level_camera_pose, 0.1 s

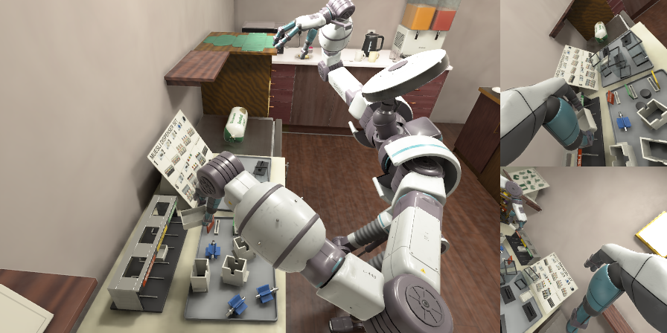R 171 300 1223, -48 88 5, -81 -42 -40, 119, tips 21 -14 152, 30 130 154, 6 130 155. L -134 605 594, -24 97 -7, 33 1 -94, 31, tips 22 -23 153, 22 -93 155, 9 -56 79. Base. Camera 867, 0 59 81, 100 -1 0
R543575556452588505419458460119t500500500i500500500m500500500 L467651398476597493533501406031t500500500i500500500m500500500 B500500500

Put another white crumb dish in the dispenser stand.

L462659388475597495522501403015t502477495i503524495
